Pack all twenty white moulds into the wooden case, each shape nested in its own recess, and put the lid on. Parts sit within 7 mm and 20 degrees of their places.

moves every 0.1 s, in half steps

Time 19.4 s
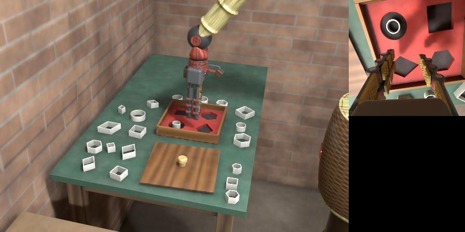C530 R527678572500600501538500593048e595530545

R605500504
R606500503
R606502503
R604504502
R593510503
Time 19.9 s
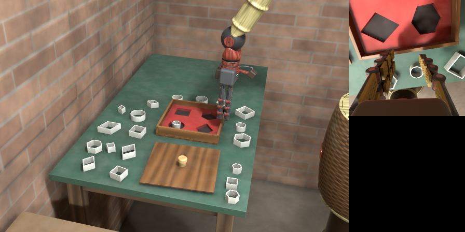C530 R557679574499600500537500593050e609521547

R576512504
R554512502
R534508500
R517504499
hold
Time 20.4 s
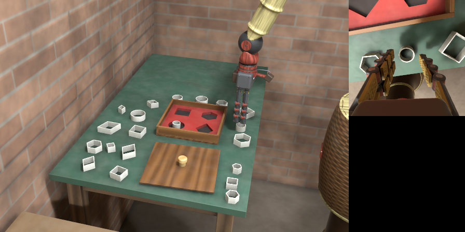C530 R570682574500600500537500593050e613520549

hold
R502504499
R502514499
R502526499
R502532499
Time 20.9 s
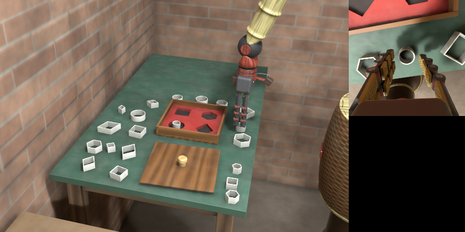C530 R570686574500600500538500593050e611523550

R504528499
R502516499
R502504501
hold
hold
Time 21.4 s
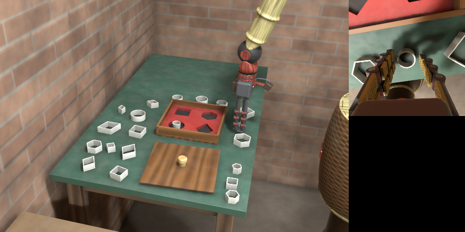C530 R570690574500600500538500593050e609526551

R502498499500500500481
hold
hold
hold
hold
hold
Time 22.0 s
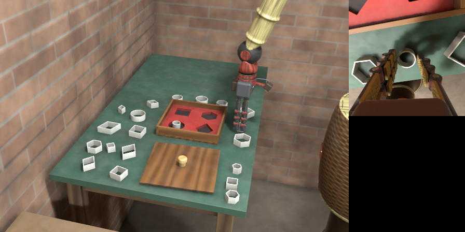C530 R570690574500600500538500593038e609526551

hold
hold
R500494500
R500482500500500500493
R500466500500500500504
R492444500
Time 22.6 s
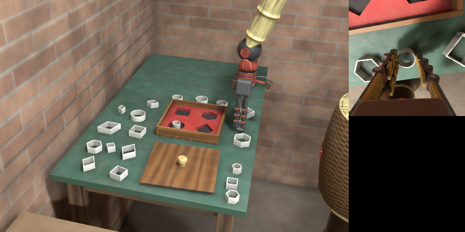C530 R570687574500600500538500593036e610524550

R477430499
R444442498
R411464496
R392486497
R390496498
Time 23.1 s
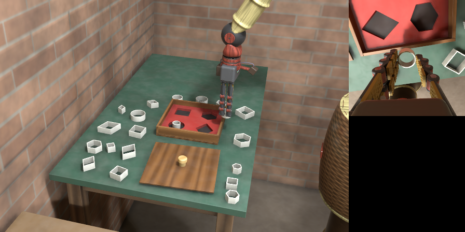C530 R552675573501600500538499593036e607521546

R392498497
R394496497
R396498498
R398504499
R409510498
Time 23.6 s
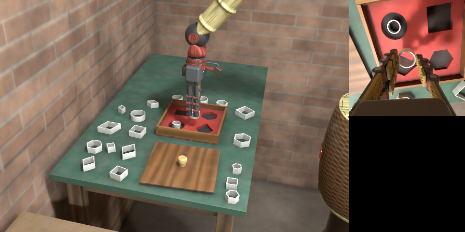C530 R526676572502600500537500593036e592533545

R423512498
R448508499
R468504501
R487500500
hold
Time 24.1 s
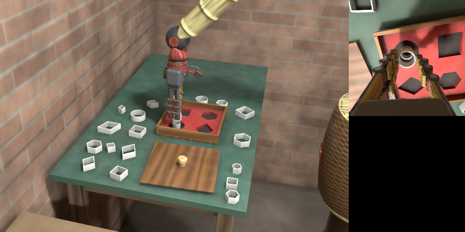C530 R510679572501600500537500593036e585541545

hold
hold
R502500501
R504504501
R504506501
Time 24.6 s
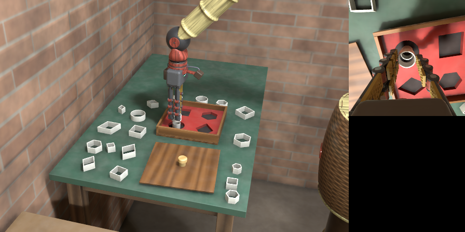C530 R510680572501600500537500593036e585541545

R504508501
R502506501
R502506501
R502506501
R504508501
